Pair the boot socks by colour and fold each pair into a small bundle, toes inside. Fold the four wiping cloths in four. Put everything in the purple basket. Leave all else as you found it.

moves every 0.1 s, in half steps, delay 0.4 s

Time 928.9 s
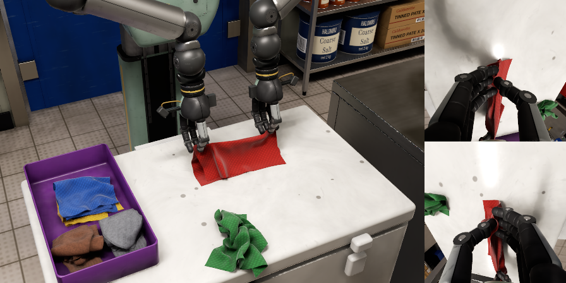C537 R491708523509598481458521588000t500494643i523504645m500511647r477504645e421602522 L538709546508598481542480411000t500506643i523497645m500489647r477498644e580604601

R489518522493500497500 L489518524493500497500
R489520522493500497500 L489518522491500496500
R489520524493500497500 L491516522491500496500
R488520525493500497500 L489516524493500495500
R489518524493500497500 L489516524493500495500
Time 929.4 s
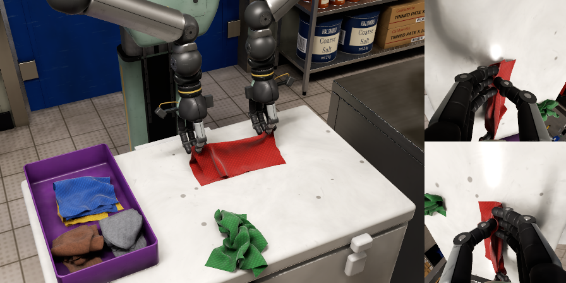C537 R489712527511597477458526587000t500494643i523504645m500511647r477504645e423603522 L536712549511597478541475412000t500506643i523497645m500489647r477498644e580605600

R489518524493500495500 L489518524493500497500
R486518525493500495500 L488518525493500497500
R486516525493500497500 L488516525493500495500
R488516525493500497500e532506506 L486514525493500495500
R488516525493500497500 L486516525493500497500
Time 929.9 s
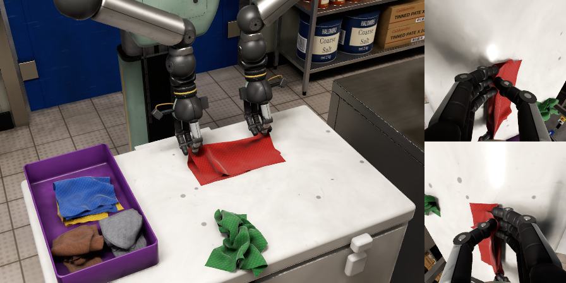C537 R487717533514594470459533585000t500494643i523504645m500511647r477504645e427606521 L533717555514594470540467415000t500506643i523497645m500489647r477498644e579607598

R489514524494500498500 L489514524493500497500
R492508516496500499500 L494508517
L495502507
hold
R499498502
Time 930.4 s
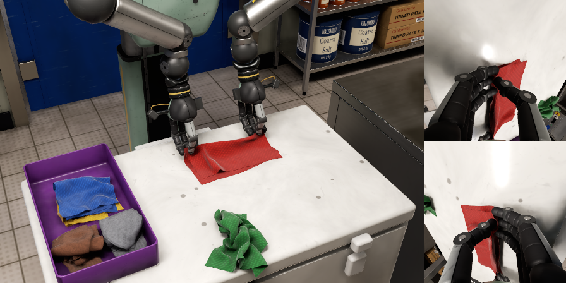C537 R484722539517592464460540583000t500494643i523504645m500511647r477504645e434608522 L530722561517592464539460417000t500506643i523497645m500489647r477498644e576611593

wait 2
Rt500500499i500504501m500497498r500503500 Lt500499499i500496501m500504498r500495501
Rt500490501i500513501m500505499r500512501 L499500504t500510501i500487502m500495499r500486502
R497500503t500482502i500518502m500511500r500518502 Lt500518502i500482502m500489499r500481502
R496500505t500482502i500516501m500512500r500516501 L498500506t500519501i500484501m500488499r500484501
R498498506 L496498505t500513501m500491500
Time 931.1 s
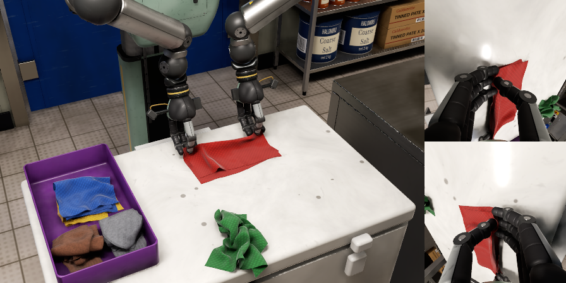C537 R483723540517591463461541582000t500494643i523504645m500511647r477504645e437609523 L530723562518591463539459417000t500506643i523497645m500489647r477498644e574612591

R498498506t500494500m500504500 L496498505m500496500r500495500
R497498507501502498500 L497498507e502496501
R496498509503502499500 L496498509502500501500t500501500e501494503
R496498511502500501500 L495498509
R493496512t500498500i500502500m500502500r500502500 L493498512502500501500t500502500i500498500m500498500r500498500
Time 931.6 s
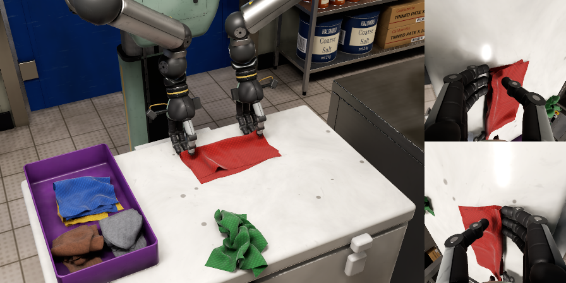C537 R483723540517591463461541582028t500477645i523522646m500522646r477522646e437609523 L530723563518591463539459417028t500523645i523478647m500478646r477479646e574612591

R492496514504500501500t500497500m500503500 L492496514504500501500i500497500m500497500
R492496516i500502500r500502500 L492494516504500501500t500502500r500498500
R491494518506500502500 L491492518503500503500i500499500
R491490518505500504500t500498500i500502500m500502500r500502500 L491492518505500504500t500502500i500499500r500499500
R494486517505500504500t500495500i500505500m500505500r500505500 L494488517507500503500t500505500i500496500m500496500r500495500
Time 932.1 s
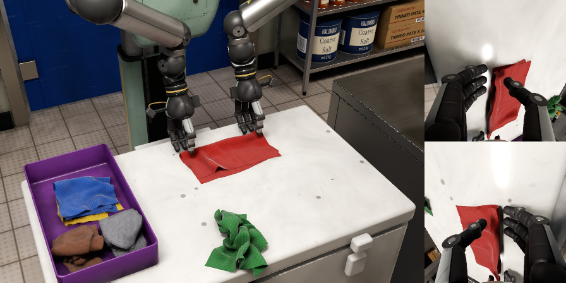C537 R481723543517592464461539583031t500475645i523524646m500524646r477524646e437609523 L529723565517592465539461417031t500525645i523476647m500476646r477476646e573611591

R494482515507500503500i500505500r500505500 L494482515507500503500t500505500i500495500m500495500r500495500
R494470510509500504500 L494470510507500503500
R496460505509500504500m500501500r500501500 L496460505509500504500t500497500i500503500m500502500r500502500
R497458501509508504500t500496500i500503500m500503500r500503500 L502456501509500504500t500492500i500508500m500507500r500507500
R500462496510516502500t500497500i500503500r500503500 L509460499509500505500t500489500i500511500m500511500r500511500
